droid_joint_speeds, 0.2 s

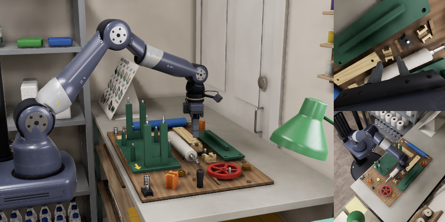R joints -8 52 59 0 69 21, 625 81 961, -1 0 -100, -23 -97 0, 38. Torso joints 531. Base. Camera 111 -1284 1415, 28 93 -25, 96 -29 -1

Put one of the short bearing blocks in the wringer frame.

[0.00, 0.20, -0.24, 0.00, 0.04, 0.03, 0.65, 0.000, 0.000, 0.000, 0.00]
